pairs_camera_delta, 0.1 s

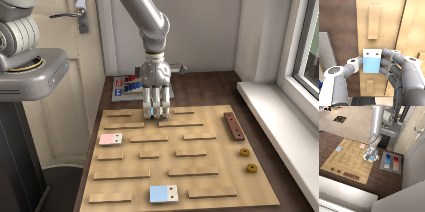R -11 8 1020, 2 87 48, 4 48 -87, 50, tips 0 -37 176, 30 35 178, 0 36 178, -30 35 178. Camera 548, -2 -87 -50

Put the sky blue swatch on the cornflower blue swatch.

position x=-1 y=-1 z=-1 rotation rx=+0.3 ry=+0.0 rz=+0.1 grip=-17 thumb thumb_x=+0 thumb_y=+3 thumb_z=-1 index index_x=+0 index_y=-1 index_z=+0 middle middle_x=+0 middle_y=-3 middle_z=+0 ring ring_x=+0 ring_y=-1 ring_z=+0
